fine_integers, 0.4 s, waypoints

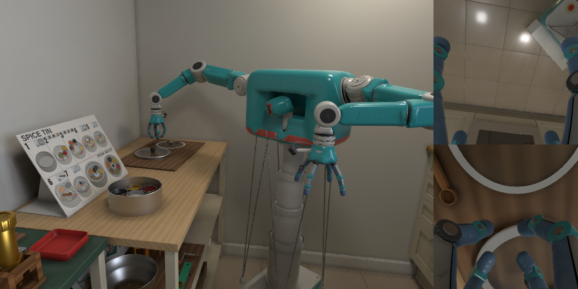R 234 -741 87, -1 0 -100, 41 91 0, 36, tips 0 -25 123, 25 0 123, 0 24 123, -24 0 123. L 375 308 149, 0 0 -100, 0 -100 0, 126, tips 0 73 123, 73 0 123, 0 -73 123, -73 0 123. Base. Camera 1200 685 492, -69 -68 -26, -70 71 2
23432,-74144,8669,-6620,-30599,-9,3578,0,-2472,12266,2460,0,12279,0,2447,12289,-2437,0,12280,37509,30808,14880,-31414,-9,14,12610,0,7272,12312,7280,0,12308,0,-7281,12308,-7280,0,12308,0,0,0

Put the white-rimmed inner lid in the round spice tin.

23459,-74113,8665,-6616,-30587,-2,3598,0,-2502,12248,2520,0,12280,0,2429,12289,-2468,0,12290,37520,30858,14859,-31416,-15,10,12610,0,7274,12311,7282,0,12307,0,-7281,12307,-7281,0,12307,-2509,153,-1191
